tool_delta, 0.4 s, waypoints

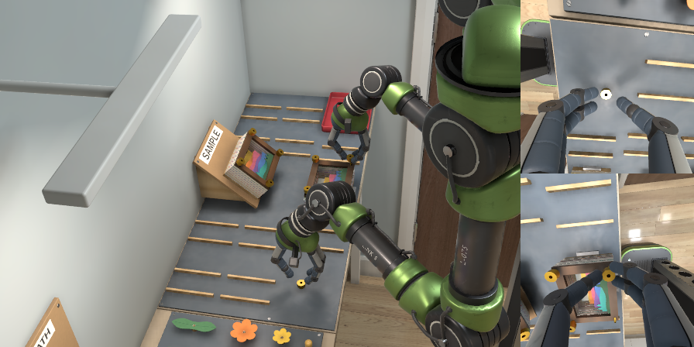R 145 1038 1313, 0 100 0, 97 0 -23, 10, tips 0 -14 145, 12 12 147, -12 13 147. L -1 1079 960, 0 100 0, -97 0 23, 26, tips 0 22 145, 12 -21 147, -12 -21 147. Base. Camera 1128, -5 63 77, 100 8 0

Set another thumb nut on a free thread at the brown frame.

R500502507500499499490t500504498i500497498m500497499 L500500500500500500499t500500500i500500500m500500500 B500500500
